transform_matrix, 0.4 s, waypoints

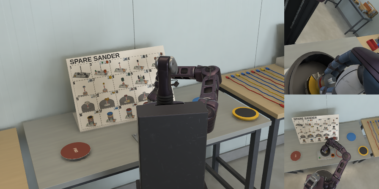R 437 -12 153, 0 0 -100, -74 67 0, 22, tips 13 22 104, 20 55 105, 5 58 105, -9 34 55, -18 33 50. Base. Camera -1098 161 952, 91 -6 -42, -8 -100 -4
matrix: -0.672 -0.741 0.001 0.437 -0.741 0.672 -0.001 -0.012 0.000 -0.001 -1.000 0.153; gripper: 0.022; thumb: 0.013 0.022 0.104; index: 0.020 0.055 0.105; middle: 0.005 0.058 0.105; ring: -0.009 0.034 0.055; little: -0.018 0.033 0.050
base: 0.000 0.000 0.000

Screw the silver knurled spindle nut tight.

matrix: -1.000 -0.031 0.005 0.438 -0.031 1.000 -0.004 -0.011 -0.005 -0.004 -1.000 0.153; gripper: 0.004; thumb: 0.014 0.039 0.099; index: 0.019 0.046 0.102; middle: 0.004 0.048 0.102; ring: -0.009 0.034 0.052; little: -0.017 0.033 0.047
